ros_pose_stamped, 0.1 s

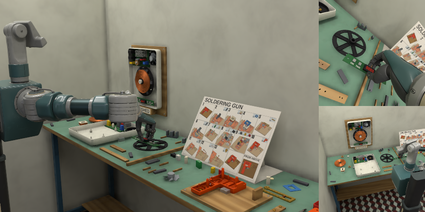R 535 -177 95, 1 0 -100, 100 2 1, 15, tips 15 33 124, 23 63 125, 6 63 125, -10 42 56, -21 41 51. Base. Camera -392 -1460 605, 60 77 -22, 78 -62 -1
pose: {position: {x: 0.5352, y: -0.1774, z: 0.0952}, orientation: {x: 0.700, y: 0.714, z: 0.005, w: 0.002}}
gripper: {position: 0.0149}
thumb: {thumb_x: 0.0151, thumb_y: 0.0329, thumb_z: 0.1242}
index: {index_x: 0.0234, index_y: 0.0626, index_z: 0.1252}
middle: {middle_x: 0.0058, middle_y: 0.0630, middle_z: 0.1249}
ring: {ring_x: -0.0096, ring_y: 0.0420, ring_z: 0.0560}
little: {little_x: -0.0215, little_y: 0.0408, little_z: 0.0511}
base: {forward: 0.0000, left: 0.0000, turn_left: 0.000}

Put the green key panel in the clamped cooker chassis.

pose: {position: {x: 0.5237, y: -0.1214, z: 0.0956}, orientation: {x: 0.700, y: 0.714, z: 0.005, w: 0.001}}
gripper: {position: 0.0002}
thumb: {thumb_x: 0.0172, thumb_y: 0.0501, thumb_z: 0.1189}
index: {index_x: 0.0228, index_y: 0.0539, index_z: 0.1228}
middle: {middle_x: 0.0054, middle_y: 0.0554, middle_z: 0.1224}
ring: {ring_x: -0.0097, ring_y: 0.0421, ring_z: 0.0556}
little: {little_x: -0.0211, little_y: 0.0408, little_z: 0.0511}
base: {forward: 0.0000, left: 0.0001, turn_left: 0.000}
